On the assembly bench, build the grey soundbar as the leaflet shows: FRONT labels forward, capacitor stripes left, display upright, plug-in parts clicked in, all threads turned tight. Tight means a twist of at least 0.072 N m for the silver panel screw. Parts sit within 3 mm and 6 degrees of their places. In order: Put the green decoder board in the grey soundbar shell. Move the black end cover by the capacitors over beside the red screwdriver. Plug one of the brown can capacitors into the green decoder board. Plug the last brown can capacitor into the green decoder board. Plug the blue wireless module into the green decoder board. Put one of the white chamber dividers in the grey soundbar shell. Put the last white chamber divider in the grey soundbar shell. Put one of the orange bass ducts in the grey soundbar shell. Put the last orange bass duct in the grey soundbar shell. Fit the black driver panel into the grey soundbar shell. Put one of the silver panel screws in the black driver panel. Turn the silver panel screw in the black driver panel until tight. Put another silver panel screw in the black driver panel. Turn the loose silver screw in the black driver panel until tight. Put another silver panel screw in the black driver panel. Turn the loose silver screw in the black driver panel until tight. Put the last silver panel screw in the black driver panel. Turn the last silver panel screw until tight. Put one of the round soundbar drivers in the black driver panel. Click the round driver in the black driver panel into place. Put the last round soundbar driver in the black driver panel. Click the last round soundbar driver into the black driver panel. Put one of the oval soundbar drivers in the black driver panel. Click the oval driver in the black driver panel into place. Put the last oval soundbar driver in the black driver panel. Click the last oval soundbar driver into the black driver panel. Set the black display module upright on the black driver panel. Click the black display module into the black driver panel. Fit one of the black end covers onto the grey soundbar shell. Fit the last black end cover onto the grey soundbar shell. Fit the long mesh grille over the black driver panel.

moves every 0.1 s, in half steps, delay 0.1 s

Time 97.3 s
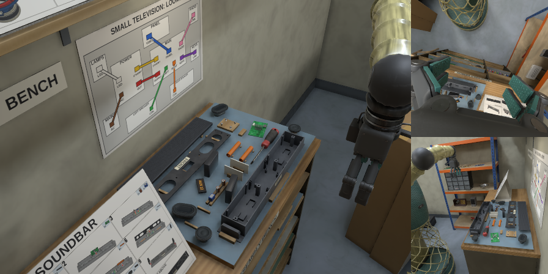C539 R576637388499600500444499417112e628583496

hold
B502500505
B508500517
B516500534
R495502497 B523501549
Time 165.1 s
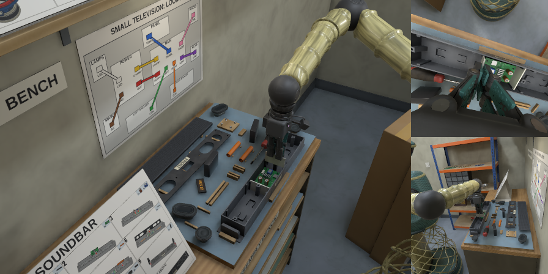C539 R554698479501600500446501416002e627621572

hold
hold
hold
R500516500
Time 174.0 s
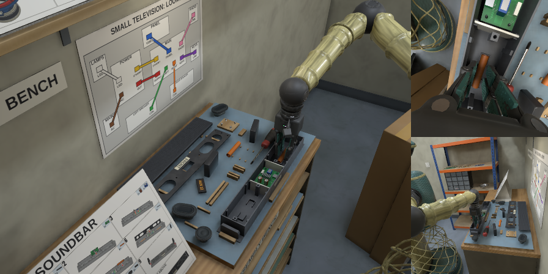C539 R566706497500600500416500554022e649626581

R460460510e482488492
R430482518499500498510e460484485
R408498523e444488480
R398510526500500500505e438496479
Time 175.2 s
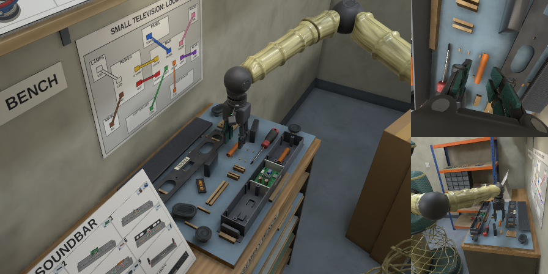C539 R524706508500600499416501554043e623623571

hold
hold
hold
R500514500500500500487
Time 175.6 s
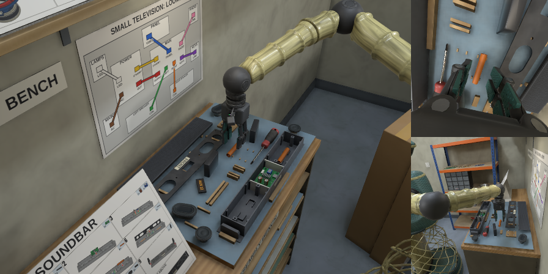C539 R524706508500600499416500554043e623623571

R500528500500500500483
R500532500
R500524500
R502518499
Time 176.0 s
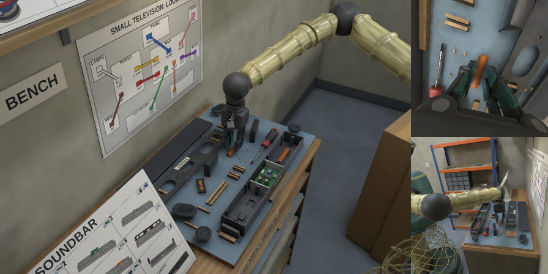C539 R524712508500600499416501554026e622625571

R502514499
hold
hold
R499500498500500500483
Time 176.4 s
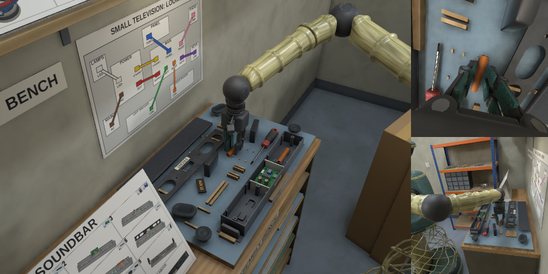C539 R524714509500600499416500554026e622626571

hold
hold
R500498500
hold
hold
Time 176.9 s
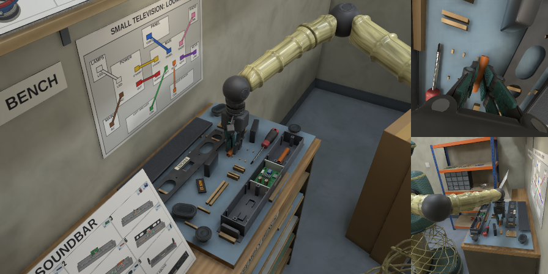C539 R524714508500600499416501554015e622626571

hold
R501480493
R502462483e498490496
R503458455e488486491
R504466427e471482480
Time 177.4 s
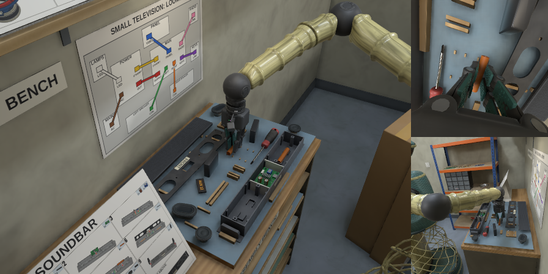C539 R524709506500600499416500555015e621624570

R504474407e456478469
R506478399e451478465
R508482398500500500500e449478461
R508482398e448480458
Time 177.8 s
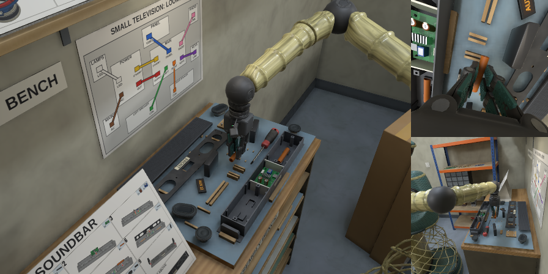C539 R525703486500600500416500554015e611619563

R505482397
R505480397
R505480397
R508482398
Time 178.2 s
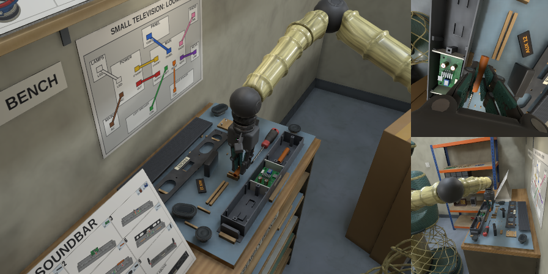C539 R527699464500600500416500554015e600613552

R507482403e450482445
R505484409e453486446
R505498425e459494454
R504514445e468502465
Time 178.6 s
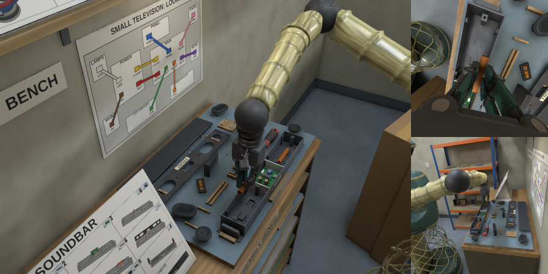C539 R528696443500600500416500554015e589610541

R501522472e482508483
R500520491e491512496
R502512499
hold
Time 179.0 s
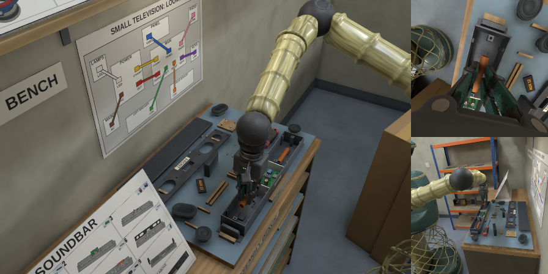C539 R528700438500600499416500554015e587612539

R500502500
hold
hold
hold
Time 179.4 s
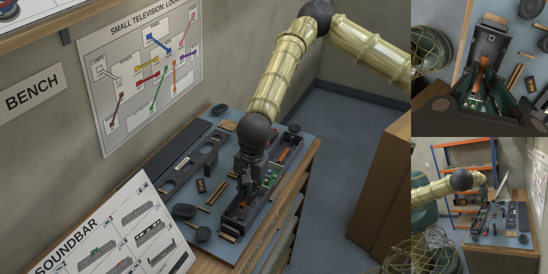C539 R528701438500600499416500554015e587612539

hold
R498522501
R496544502
R497550499
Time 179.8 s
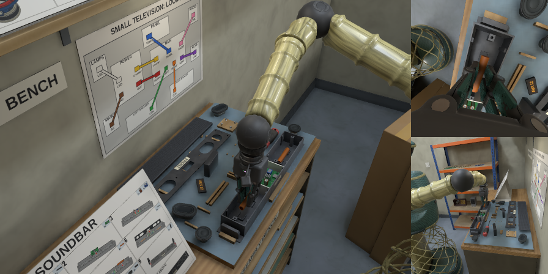C539 R528707438500600499416501554015e586614538

R499542498
R502530499
R502518499
R500508500
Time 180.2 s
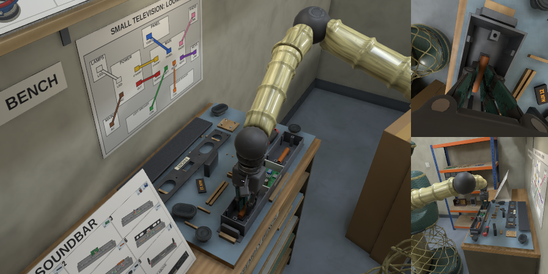C539 R528712438500600499416500554015e584617538

hold
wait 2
R499500498500500500510
R499500498500500500507
hold
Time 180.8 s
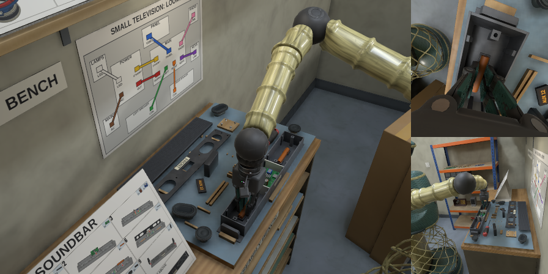C539 R527712438500600499416500554023e584617538

hold
R502496499
R502478499
R500458500
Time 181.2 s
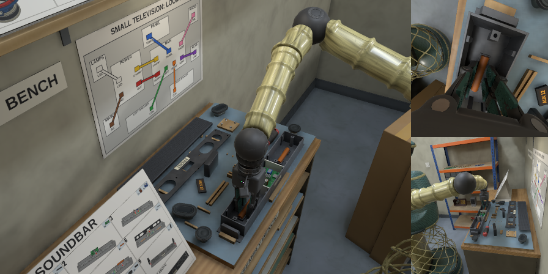C539 R528712438500600499416500554022e584616538

R500446500500502500500
R496444502500506500504
R488456507500520500500
R476470515502538499506e505488502
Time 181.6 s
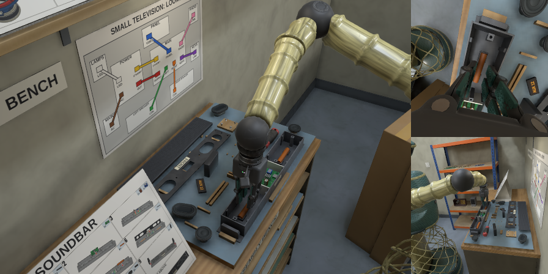C539 R526700439499600499420500560026e587610538

R467490523502558499500
R458502527500574500507
R452506528500582500500
R450502529500586500506
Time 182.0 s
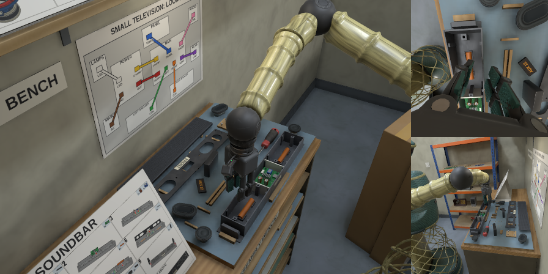C539 R519699444500600499453501588039e587609538

R451504531500586500500
R449504532501586502506e495496491
R451504531503586501500
R451506531502586499506
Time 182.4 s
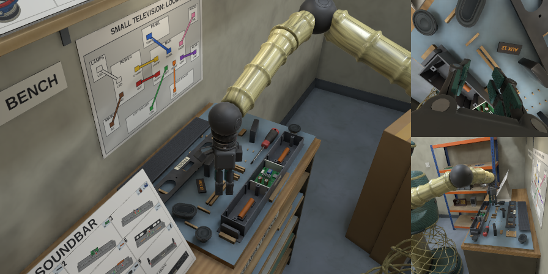C539 R507700452500600500524500597051e586607535

R451506531500586500500
R451504531501586502507
R451504531501586502500
R451504531501586502506e489498483
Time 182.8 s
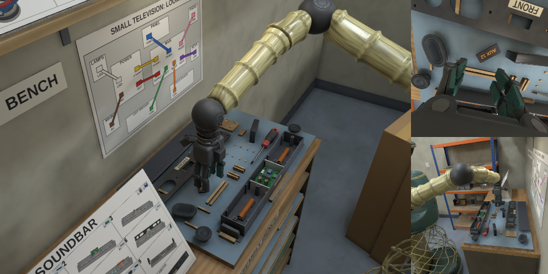C539 R498701458500600499572500569065e584606532

R451504531500586500500
R451506531500586500506
R451504531502586499500
R451504531503584501505
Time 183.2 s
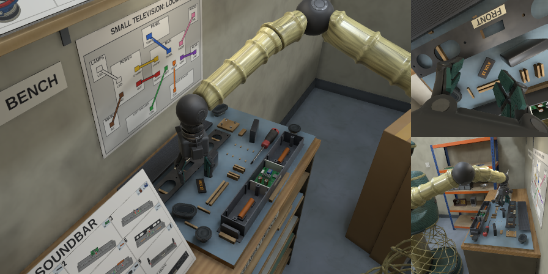C539 R486703466501600499600499503077e581605527

R455504527501576502500
R461504525501566502503
R468502520500554500500
R477504512500542500500
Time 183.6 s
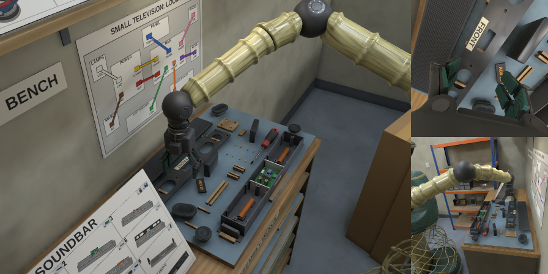C539 R477703471500600499589499454086e578605523

R488508507501524502500
R496510505501510502500
R499510503
R500506500500502500500
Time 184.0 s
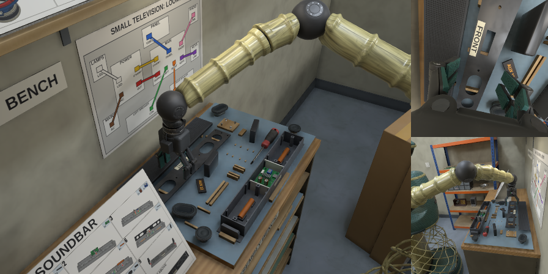C539 R475705473500600499583500444086e577606522

R499502498
hold
hold
hold
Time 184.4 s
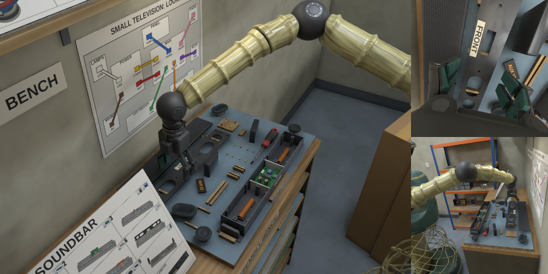C539 R475706472500600499583500444086e577606522

hold
R502514499500500500493
R503526501502500499489
R501532502
R500526500
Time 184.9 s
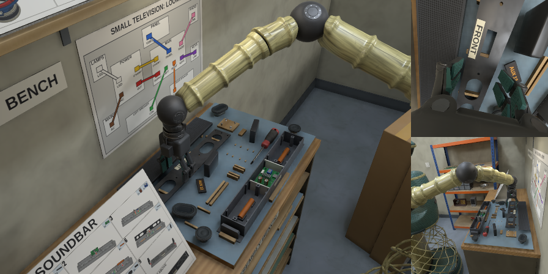C539 R475710473500600500583500444075e576608521

R502518499
R502512499
hold
R500502500
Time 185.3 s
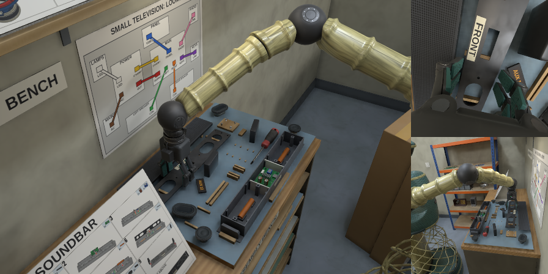C539 R475713473500600500583500444075e575609521

R500498500501498502486
hold
R500500500500500500500
R500500500
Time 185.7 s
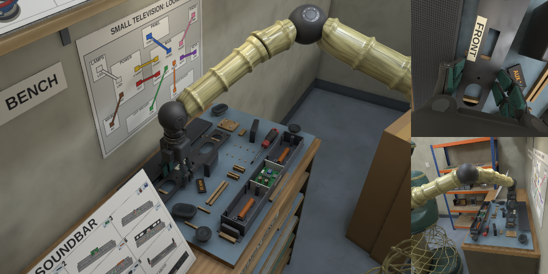C539 R475713473500600500583500444068e575609521

hold
hold
R500476500500500500490
R502448499
R507428496500496500500e517472511
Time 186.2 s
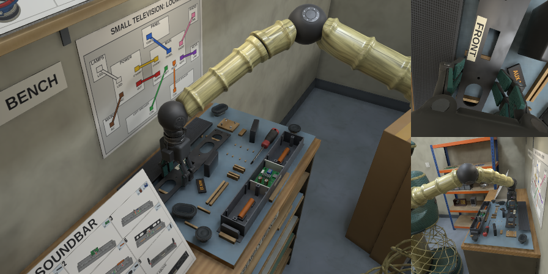C539 R475710473500600500583500444068e577607522

R518428495500490500500e522470515
R537450493499476498500
R560474488499462498500
R577490483500452500500
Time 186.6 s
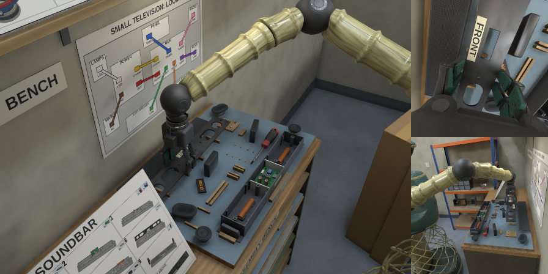C539 R483698471499600500591500459068e583601527

R585496481500446500500
R589498484501442497500
R588498486501440497500
R585498493499436498500
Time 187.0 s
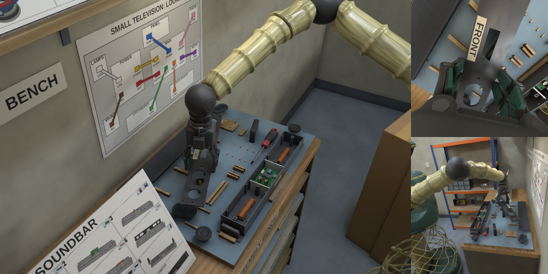C539 R502697468499600500600501501068e592598536

R581498499499434498500
R575498505499434498500
R570500507501434497500
R567500511501432497500e537516543
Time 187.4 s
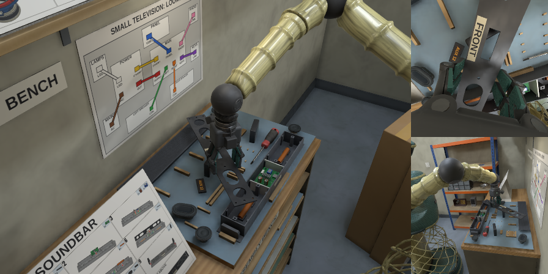C539 R518697468499600499587501549068e601599546

R562500514500434500500e540520544
R556500520500434500500
R550500521500434500500
R544500522502434499500
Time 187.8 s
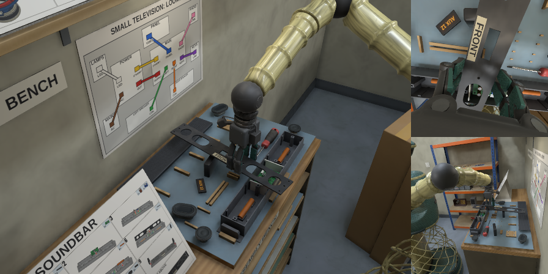C539 R531697472499600499552501586068e610602555

R543502525502434499500
R539502529499434498500
R533502532500434500500
R528502530500436500500e535524531
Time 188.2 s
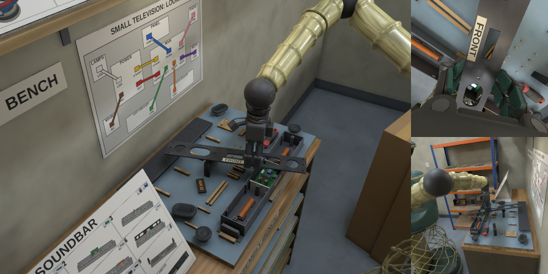C539 R539698478500600499504501600068e618606563

R525502525500436500500e531524528
R521504523500434500500e526522522
R516506521500434500500e521518518
R510506519500434500500e517518514
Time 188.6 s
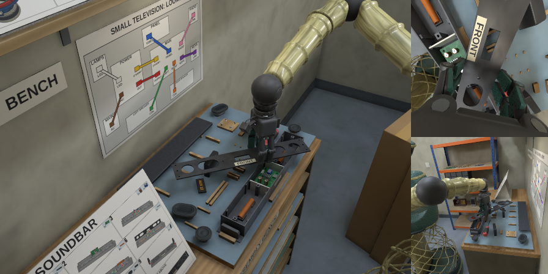C539 R543698483500600499461501592068e624611568

R506508515501436502500e513516511
R504508512501442502500
R500506509500454500500
R500504504500470500500
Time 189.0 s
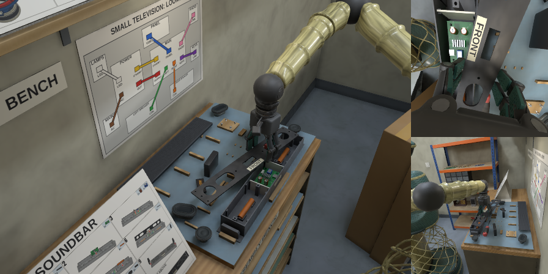C539 R544700487500600500422500562068e626614570

R499502503500482500500
R501500502500490500500
R500498500500496500500
hold
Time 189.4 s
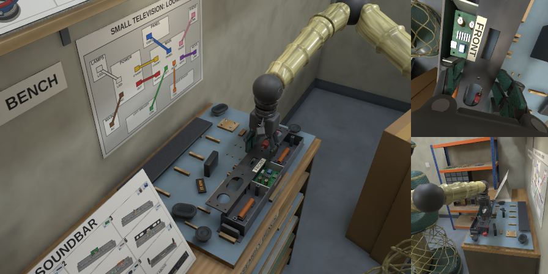C539 R544701487500600500416500555068e626614570

hold
hold
hold
R502500499498498501500
hold
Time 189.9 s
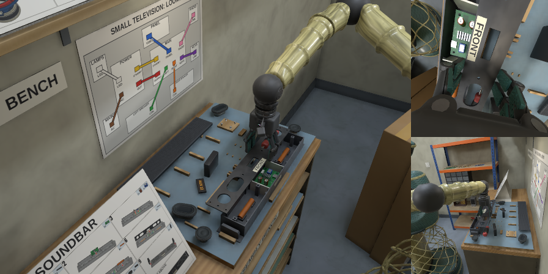C539 R544701487500600499416500554068e626614570

R500498500500500500500
R499498498
R503498496
R517498489497500499500
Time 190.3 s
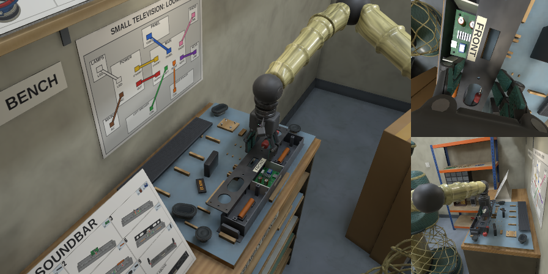C539 R544701487500600500416500555068e626614570

R530498479496500497500
R539498472495500496500
R541498471495500496500
R533502477495498496500
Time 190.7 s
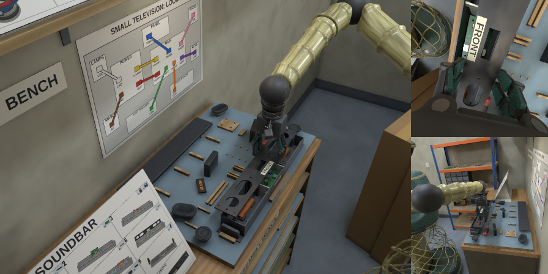C539 R552701482502600497416504554068e628614571

R524506485
R511510492497500499500
R503510496
R503506501
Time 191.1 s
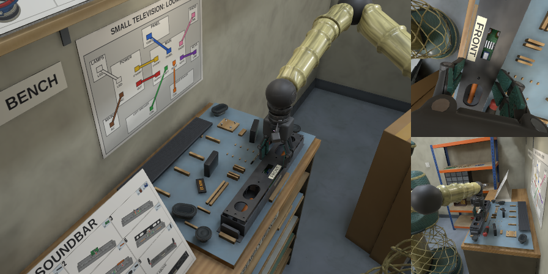C539 R555703480503600495416505554068e628615571

R505502504
hold
R501500502500500500510
R500500500500500500508
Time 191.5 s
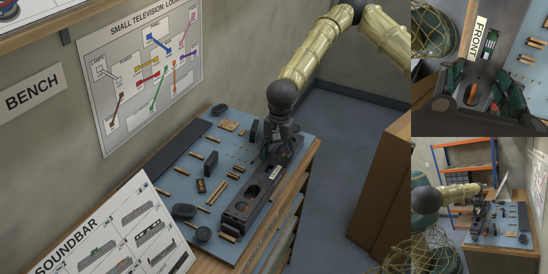C539 R556703481503600495416505554074e629615572

hold
hold
R500500500
R497502499505500504500e497502499
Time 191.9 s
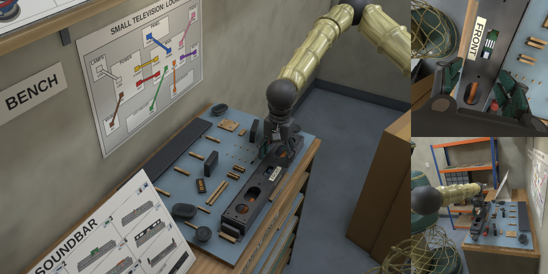C539 R556703481503600495416505554076e629615572

R496504500508500507500e494500497
R494502501507500505500
R493500504
R496498502
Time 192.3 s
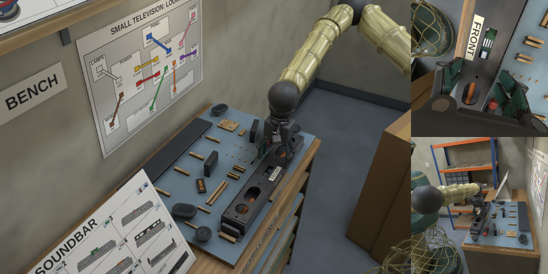C539 R554704481500600499416500554076e628615571

hold
R501496497
R501498497
hold
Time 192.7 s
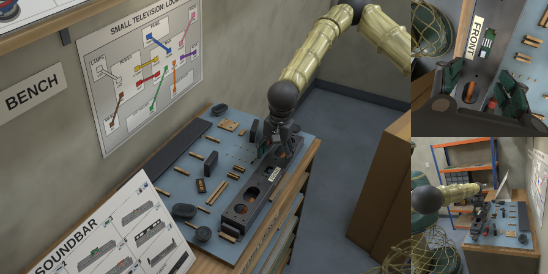C539 R555703481500600499416500554076e628615571

hold
hold
R497480506500498500497
R492462518500496500490
R483468544500490500500
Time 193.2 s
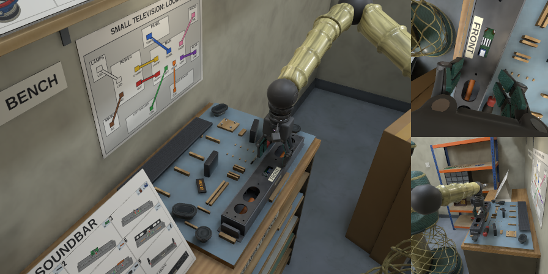C539 R553698484500600499415500552066e630614572

R474486569500484500491
R464498588500480500500
R461502596500480500491
R462502598501478502500
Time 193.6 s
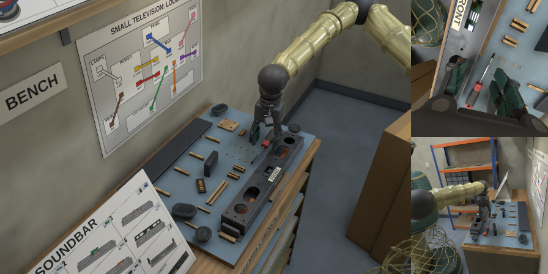C539 R546698503500600499408501539048e638617576

R460500599501478502491e526524515
R459500597503478501500e521522514
R459502597503478501491
R461502596501478502500
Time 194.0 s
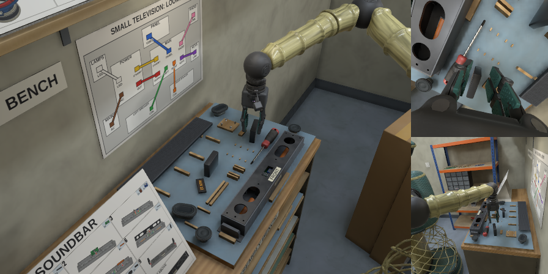C539 R537698525500600499403500523030e643622579

R461502596500478500491
R461502596503478501500
R464506588503480501497
R472520565501486502500
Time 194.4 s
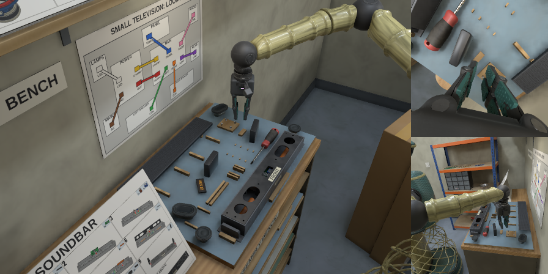C539 R530699543500600499400500509018e643624580

R482534542501490502500
R490534519
R496524505
R501512497
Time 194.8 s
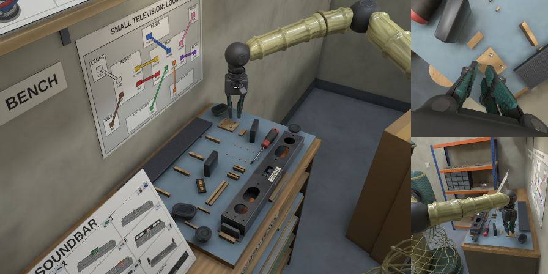C539 R528706549500600499400500505018e642626580

R503504496
hold
R499500498
hold
hold
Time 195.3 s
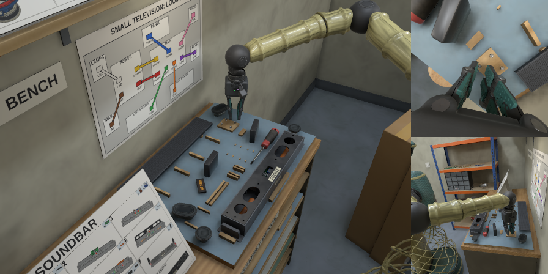C539 R528707549500600499400500505018e642626580

hold
R503514501
R504528500
R504530500
R502520499
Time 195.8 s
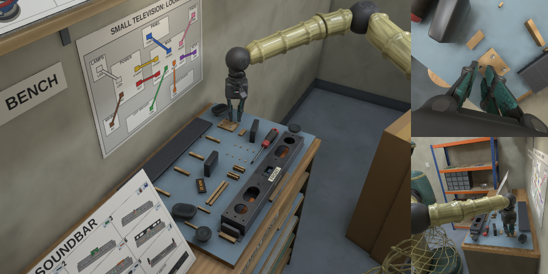C539 R529711549500600499400500505018e642628580

hold
R499502498
R499500498500500500482
hold
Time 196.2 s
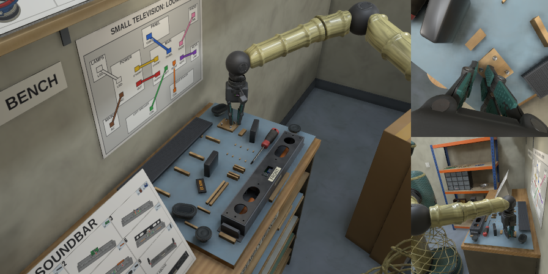C539 R529713549500600499400500505012e642628580

hold
hold
hold
hold
R500486500
